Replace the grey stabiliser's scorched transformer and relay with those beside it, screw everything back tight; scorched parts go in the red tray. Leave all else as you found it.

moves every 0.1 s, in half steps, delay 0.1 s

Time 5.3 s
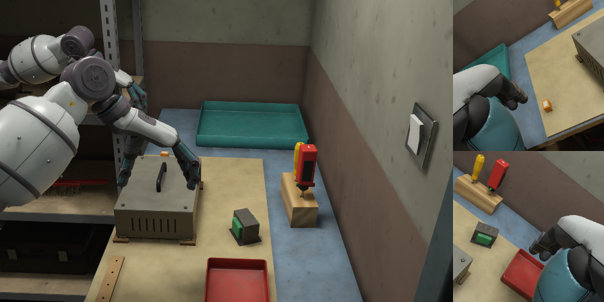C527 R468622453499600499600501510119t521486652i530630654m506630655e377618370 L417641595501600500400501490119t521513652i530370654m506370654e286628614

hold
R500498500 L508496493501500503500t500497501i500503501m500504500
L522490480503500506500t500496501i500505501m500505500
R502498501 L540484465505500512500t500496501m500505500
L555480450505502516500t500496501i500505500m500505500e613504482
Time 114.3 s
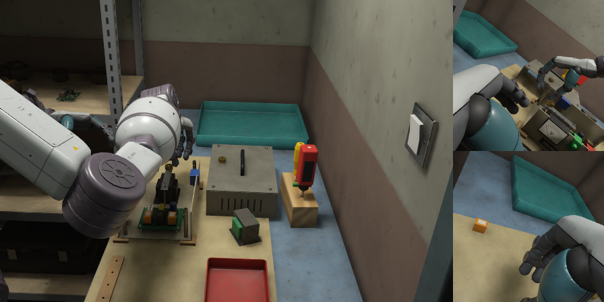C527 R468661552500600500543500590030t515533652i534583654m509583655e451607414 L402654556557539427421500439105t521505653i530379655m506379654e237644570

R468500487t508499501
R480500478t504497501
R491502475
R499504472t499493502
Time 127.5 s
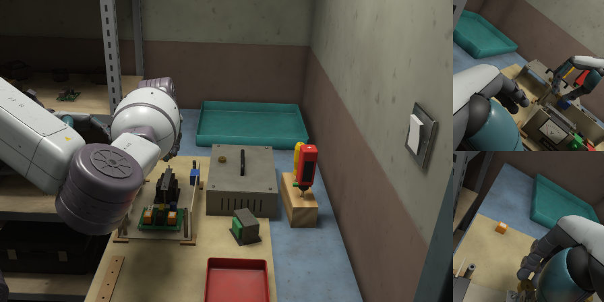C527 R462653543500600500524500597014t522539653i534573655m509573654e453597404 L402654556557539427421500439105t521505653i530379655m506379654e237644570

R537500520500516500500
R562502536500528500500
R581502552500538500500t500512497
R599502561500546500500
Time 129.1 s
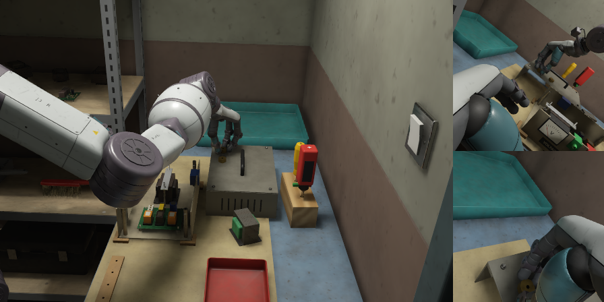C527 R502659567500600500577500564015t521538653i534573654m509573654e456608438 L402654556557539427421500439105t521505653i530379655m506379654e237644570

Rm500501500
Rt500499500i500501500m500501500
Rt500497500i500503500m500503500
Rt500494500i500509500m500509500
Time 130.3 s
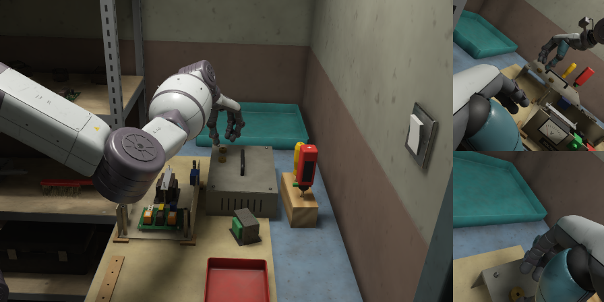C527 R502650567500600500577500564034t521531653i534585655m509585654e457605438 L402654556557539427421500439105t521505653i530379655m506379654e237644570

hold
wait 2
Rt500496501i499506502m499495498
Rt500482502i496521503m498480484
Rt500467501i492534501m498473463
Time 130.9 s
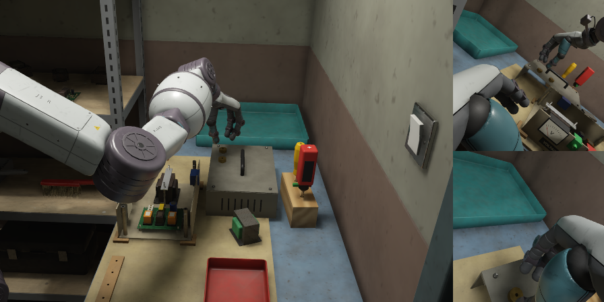C527 R502649567500600500577500564035t521530654i534586655m509584654e457605438 L402654556557539427421500439105t521505653i530379655m506379654e237644570

Rt500463498i493534497m500476450
Rt500472496i492524495m501489458
Rm501496480
Ri496507497m501498492
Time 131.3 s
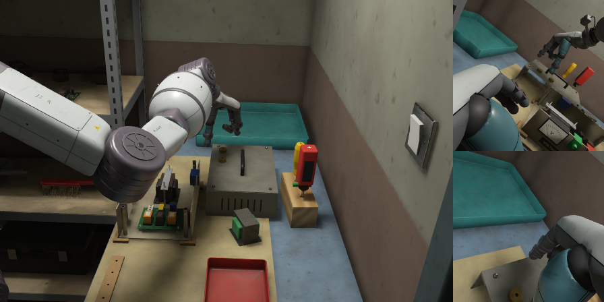C527 R502649567500600500577500564076t521492653i525623655m508555603e457605438 L402654556557539427421500439105t521505653i530379655m506379654e237644570

Rm500500496
Rm500501496
hold
hold
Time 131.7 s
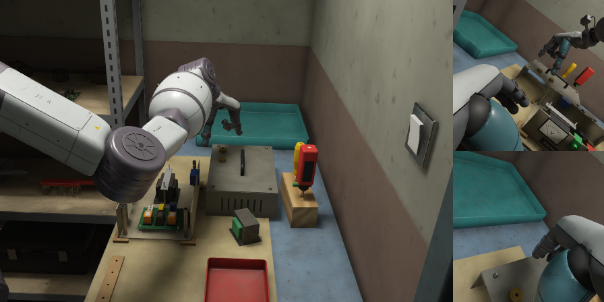C527 R502649567500600500577500564083t521487652i522625654m508554593e457605438 L402654556557539427421500439105t521505653i530379655m506379654e237644570

hold
R488500489500506500500t500506502i500498501
R474498477500514500500t500510502i500495501e497502480
R462498465500520500500t500513501i500492500
R457496458500522500500t500513500i500490500
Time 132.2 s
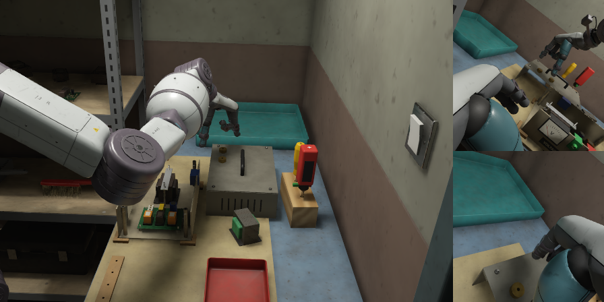C527 R499649565500600500580500560077t521491653i522623655m508554593e457605435 L402654556557539427421500439105t521505653i530379655m506379654e237644570

R452498458499522502500t500510499i500491499
R454498459499522502500t500505500i500491500
R454498459499522502500t500505500i500496500m500500499
R453498456497524501500t500502500i500499500m501500500e489508478
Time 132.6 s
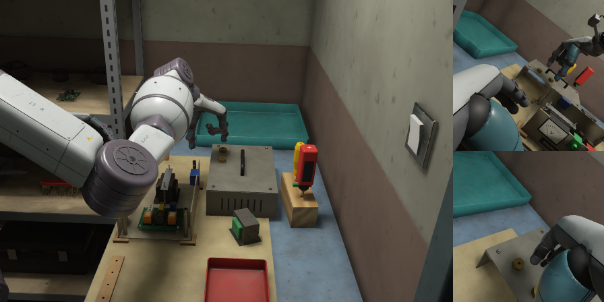C527 R490648556500600501589500546057t521505653i522610655m508554593e454608429 L402654556557539427421500439105t521505653i530379655m506379654e237644570

R453498456497524501500t500501500i500499500m501500500e491506479
R454498459497524501500t500507500i500492500m500500498e490510481
R452500458497522501500t500502500i500499500m499500500e488514484
R452498458499522502500t500504500i500497500e488514484
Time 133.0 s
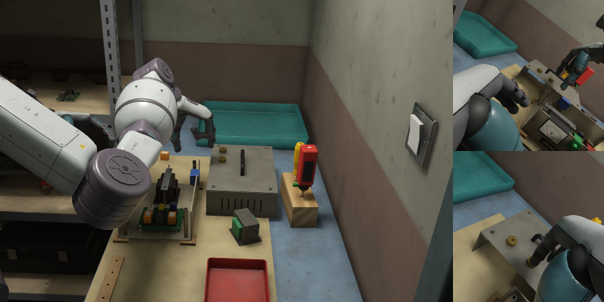C527 R481648547500600501595500531054t521507653i522608655m509554593e452610423 L402654556557539427421500439105t521505653i530379655m506379654e237644570

R454498459499524502500t500498500i500503500e487514486
R452500458497524501500e487516491
R454500459497524501500e486516492
R458508461497524501500e485518494
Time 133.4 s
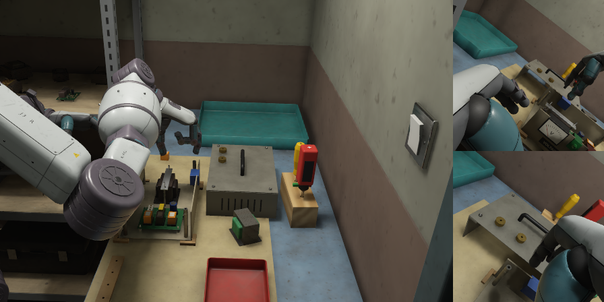C527 R470647537500600501599500512050t522510653i522606655m508554593e449613420 L402654556557539427421500439105t521505653i530379655m506379654e237644570

R468516471497516501500
R478526481497510501500
R490530490
R496528495
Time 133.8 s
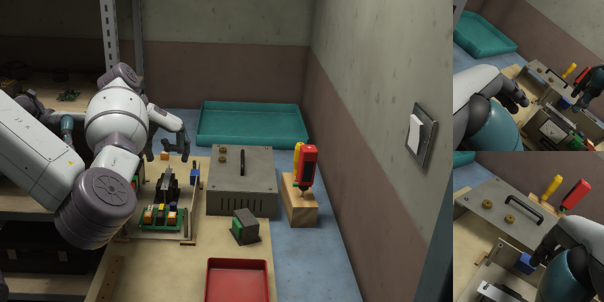C527 R463649531500600500600500500051t522509653i522606655m508554593e445617418 L402654556557539427421500439105t521505653i530379655m506379654e237644570

R498520499
hold
hold
hold
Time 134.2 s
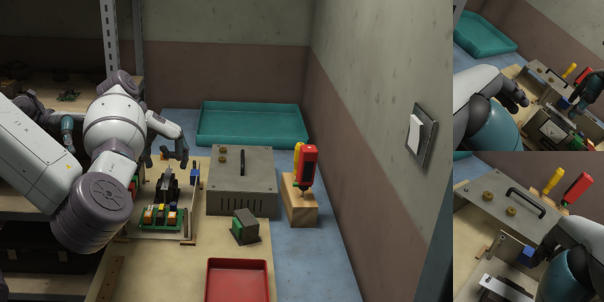C527 R462654530500600500600500499051t522509653i522606655m508554593e444619417 L402654556557539427421500439105t521505653i530379655m506379654e237644570

R500516500
R498534499
R498550499
R498552499e489510491
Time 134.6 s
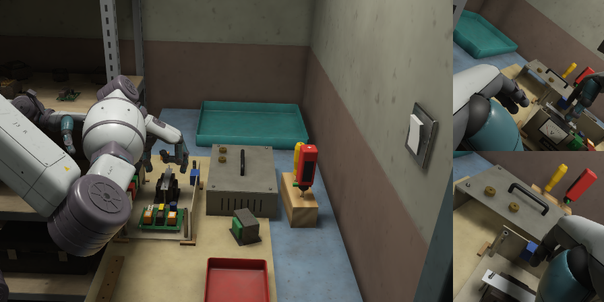C527 R462659530500600500600500499051t522509653i522606655m508554593e443620416 L402654556557539427421500439105t521505653i530379655m506379654e237644570

R498550499e490508492
R502542501e490508492
R500534500e491508495
R500522500
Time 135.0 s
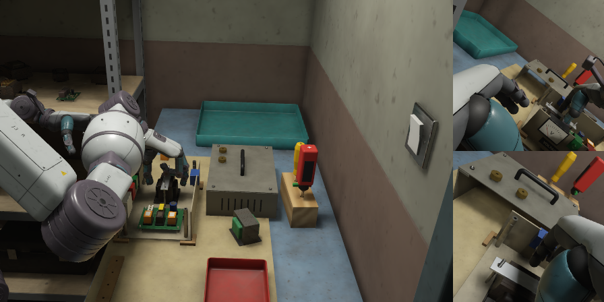C527 R462669530500600500600500499051t522509653i522606655m508554593e440622415 L402654556557539427421500439105t521505653i530379655m506379654e237644570

R500512500
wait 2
Rt500502500i500499500
Rt500506500i500496500
hold
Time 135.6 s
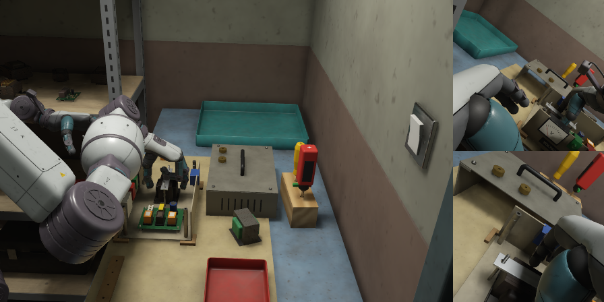C527 R462671530500600500600500499050t521510653i522606655m508554593e440623415 L402654556557539427421500439105t521505653i530379655m506379654e237644570

Rt500505500i500496500
Rt500504500i500496500
Rt500504500i500496500
Rt500504500i500495500
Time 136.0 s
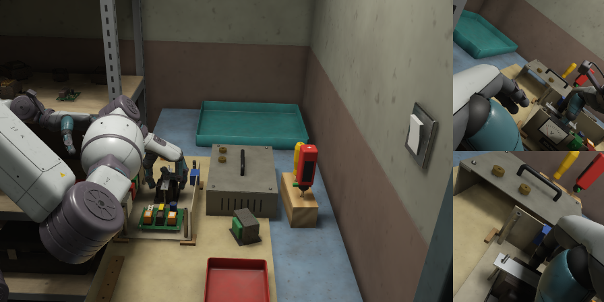C527 R462671530500600500600500499042t521516653i522602655m508554593e440623415 L402654556557539427421500439105t521505653i530379655m506379654e237644570

Rt500504500i500495500
Rt500504500i500495500
Rt500499500i500499500
Rt500512498i501487498m500500498
Rt502525495i503475495m501499496
R498498499t503535492i505465491
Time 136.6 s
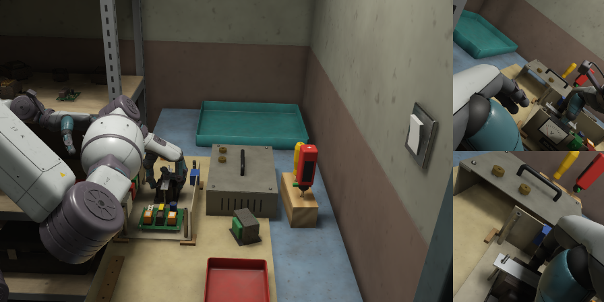C527 R462671530500600500600500499035t521520653i522596655m508554592e440623415 L402654556557539427421500439105t521505653i530379655m506379654e237644570

R500488500m500500496
R500478500t503535492i505464491m500500496
R500468500m500500496
R500458500t503536491i505465491m500500496
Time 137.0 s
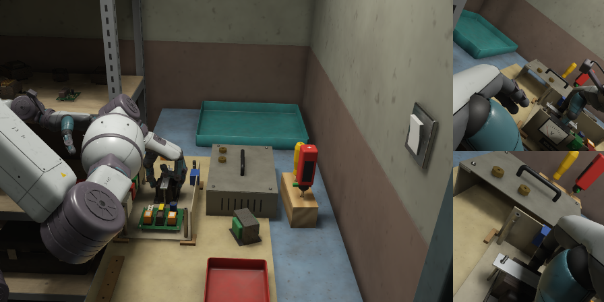C527 R462670530500600500600500499033t522521653i522594654m509554586e440623415 L403654556557539427421500439105t521505653i530379655m506379654e237644570

R500442500
R498432499m500500496e518482505
R498422499e521478507
R498420499m500501497e521478512
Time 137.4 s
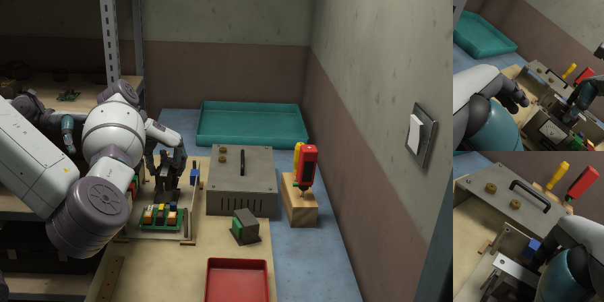C527 R462660530500600500600500499033t522521653i522594655m509554583e442620416 L402654556557539427421500439105t521505653i530379655m506379654e237644570

R500428500e519482511
R499446502e515486510
R497472501m500501498e509494505
Re505498503
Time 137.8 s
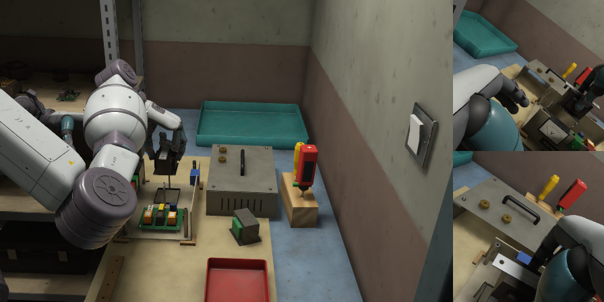C527 R462647530500600500600500499034t522521653i522594655m509555580e446617418 L402654556557539427421500439105t521505653i530379655m506379654e237644570

hold
hold
hold
hold
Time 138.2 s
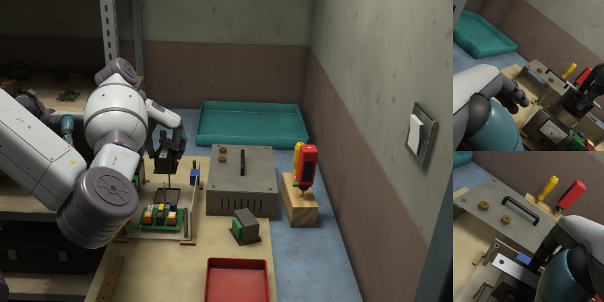C527 R462646530500600500600500499034t522521653i522594655m509556578e446617418 L403654556557539427421500439105t521505653i530379655m506379654e237644570

R498492499
L496500500
hold
hold
hold
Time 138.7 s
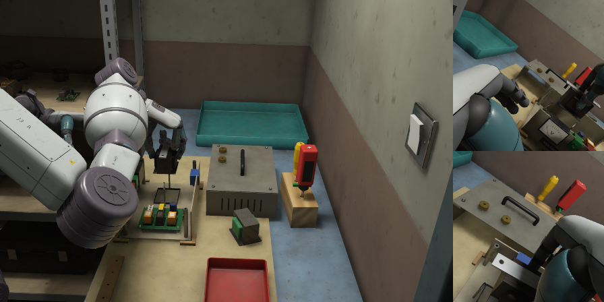C527 R462646530500600500600500499034t522521653i522594655m509556578e446616418 L402654556557539427421500439105t521505653i530379655m506379654e236644570

R505492487
R512490470
R523488446502500501500e498472437
R530488430e496460416
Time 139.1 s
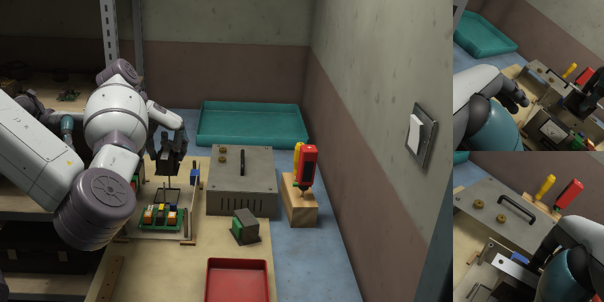C527 R464646526500600500600500499034t522521653i522594655m509556578e446615415 L402654556557539427421500439105t521505653i530379655m506379654e236644570

R537486416503498499500e491448401
R539486408e485440394 L499500497
R542488402e482432392
R541490404e478424394
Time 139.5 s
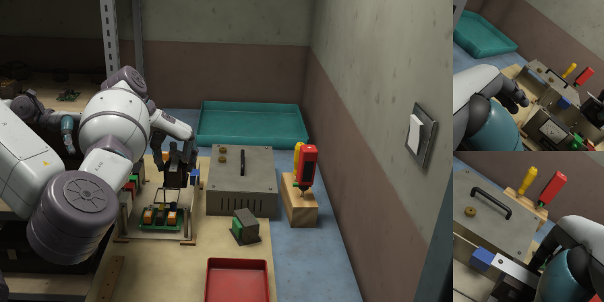C527 R472645507500600501600500500034t522521653i522594655m509556578e444605395 L402654556557539427421500439105t521505653i530379655m506379654e236644570

R541490404500498500500e475416400
R543490405e473408403
R541494404502498501500e470404413
R543490405e467398418
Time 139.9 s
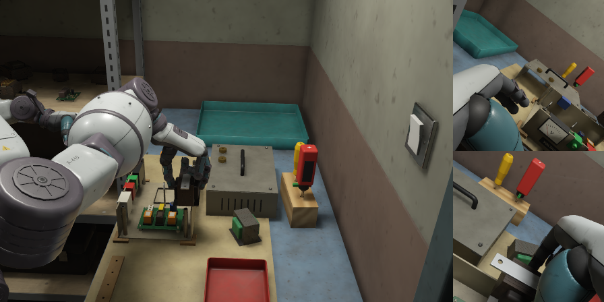C527 R481645486500600501600500501034t522521653i522594655m509556578e438588373 L402654556556539427421500439105t521505653i530379655m506379654e236644570

R541492404e468394430
R541494404e468392439
R541502404503498499500e466394449
R543504405e469398460
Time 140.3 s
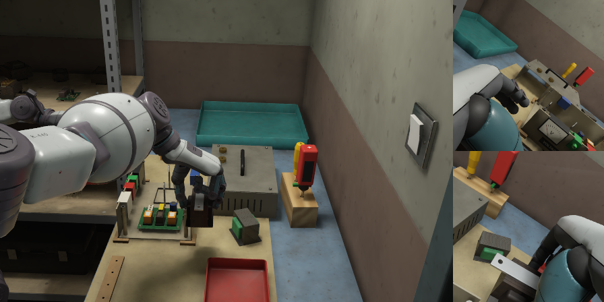C527 R491646466499600502600501502034t522521653i522594655m509556578e431566358 L402654556557539427421500439105t521505653i530379655m506379654e236644570

R543508405t501536491
R542510407
R539512408
R539512408500498500500e482442488 Le502500501
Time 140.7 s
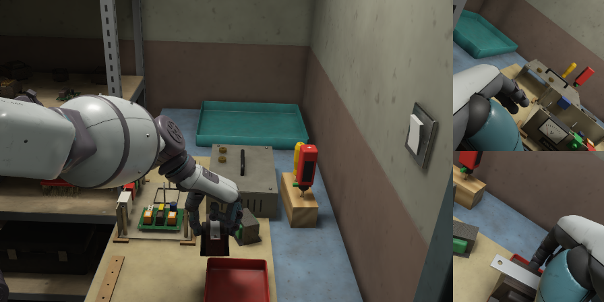C527 R500650445499600503600501503034t520521653i522594655m509556578e426547351 L402654556557539427421500439105t521505653i530379655m506379654e236644570

R539510408e481452489
R539510412e489460496
R529518431501500498500t504536491
R518524455
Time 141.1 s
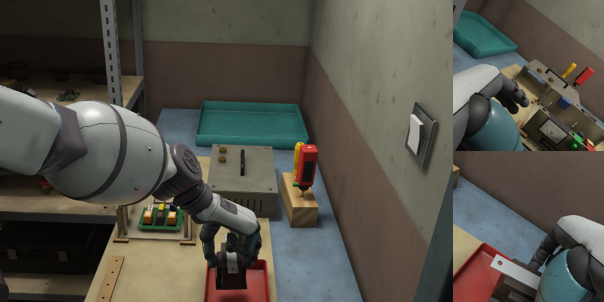C527 R509655426499600503600501504034t520521653i522594655m509556578e422536349 L402654556557539427421500439105t521505653i530379655m506379654e237644570

R509524480
R503518495500500500500
R497508501
hold
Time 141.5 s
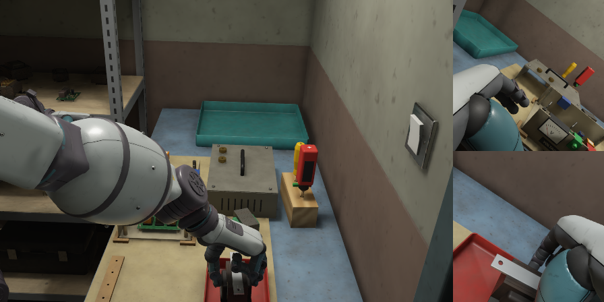C527 R511661422499600504600501504034t520521653i522594655m509556578e423538349 L402654556556539427421500439105t521505653i530379655m506379654e236644570

hold
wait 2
R499490502
hold
R498488504
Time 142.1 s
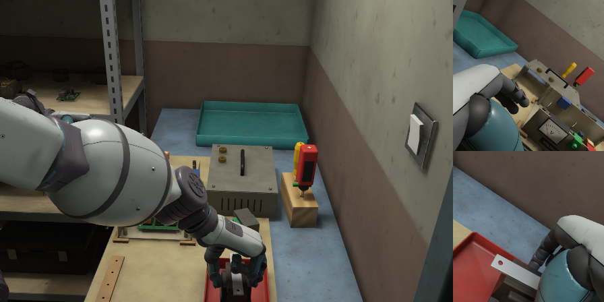C527 R511662422499600504600501504034t520521653i522594655m509556578e423539349 L402654556557539427421500439105t521505653i530379655m506379654e236644570

hold
R497488501
Rt505536491
hold
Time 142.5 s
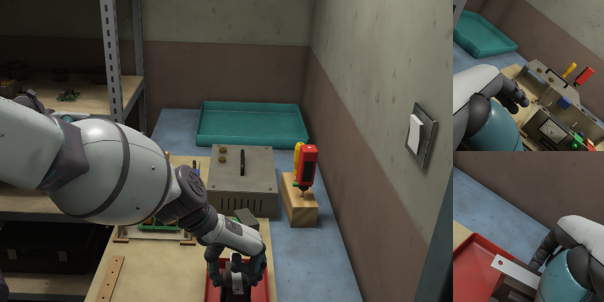C527 R511661422499600504600501504034t520521653i522594655m509556578e423538349 L402654556557539427421500439105t521505653i530379655m506379654e236644570

R501496498500502500500
R504506493500506500500
R505518491500508500500
R502526496
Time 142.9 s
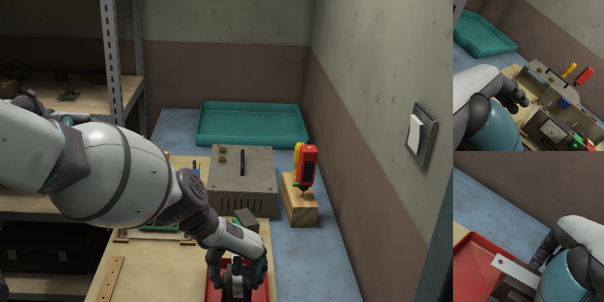C527 R511663421499600504600501502034t521521653i522594655m509556578e423540349 L402654556557539427421500439105t521505653i530379655m506379654e236644570

R500524500
R498516499
R497508501
R497506501
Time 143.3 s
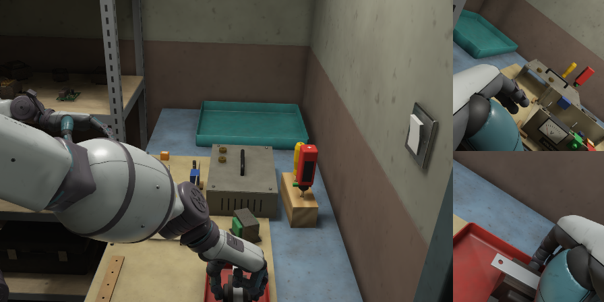C527 R512670421499600504600501500034t521521653i522594655m509556578e424545350 L402654556556539427421500439105t521505653i530379655m506379654e236644570

R499504502
R499504502
R499510502t502519497i502482497
R498508499t501500500i500500501
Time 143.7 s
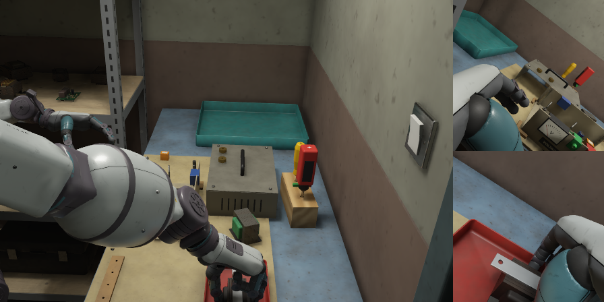C527 R512672421499600504600501500034t521521653i522594655m509556578e425547350 L402654556557539427421500439105t521505653i530379655m506379654e237644570

Rt500499500i500501500
hold
Rt500499500i500500499
R499502502i500501500
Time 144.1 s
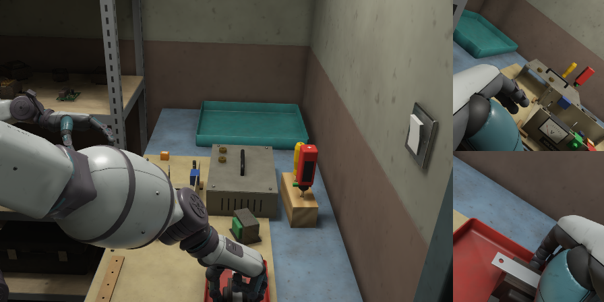C527 R512673421499600504600501500038t521518653i521596655m509556578e425548350 L402654556557539427421500439105t521505653i530379655m506379654e236644570

Rt500496500i500504500m500500501
Rt500492500i500508500m500499507
R500490500t500491500i500511500
R500474500i500507500m500500507
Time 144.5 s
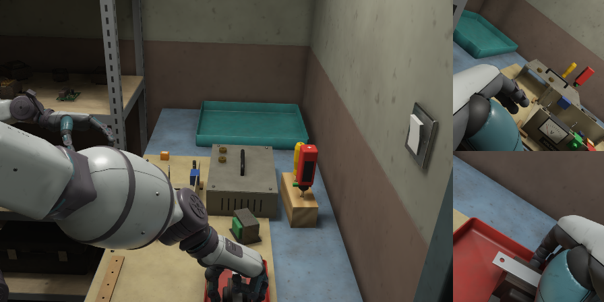C527 R511673421499600504600501500043t521515653i521600655m509555580e425548350 L402654556557539427421500439105t521505653i530379655m506379654e236644570

R499456502m500500507
R499444502m500500507
R499440511500498500500t500498500i500502500
R501442523500496500500m500500503
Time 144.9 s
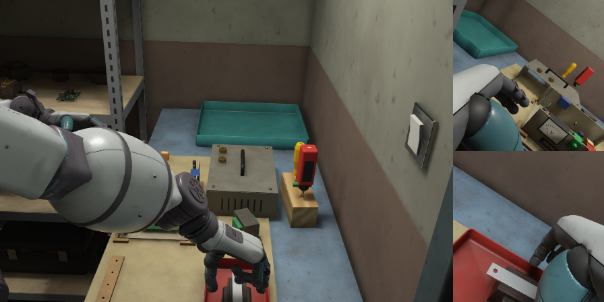C527 R511663421500600504600500500052t522508653i521607655m509555591e424542349 L402654556557539427421500439105t521505653i530379655m506379654e236644570

R508456552500492500500
R514476587498486499500
R515488613498480499500
R518490622498480499500
